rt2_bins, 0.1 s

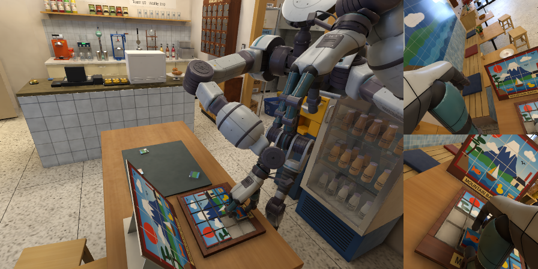R 583 167 32, 0 -2 -100, 95 -31 0, 23, tips 24 28 134, 25 87 135, 9 55 79. L 648 304 505, 0 0 -100, -100 0 0, 119, tips 22 14 152, 30 -130 154, 6 -130 154. Base. Camera 1091 474 666, -60 -65 -47, -75 66 5

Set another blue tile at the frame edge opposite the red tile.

0 128 128 128 128 128 128 239 128 128 128 128 128 128 128 128 128 128 128 128 128 128 128 0 128 128 128 128 128 128 128 128 128 128 128 128
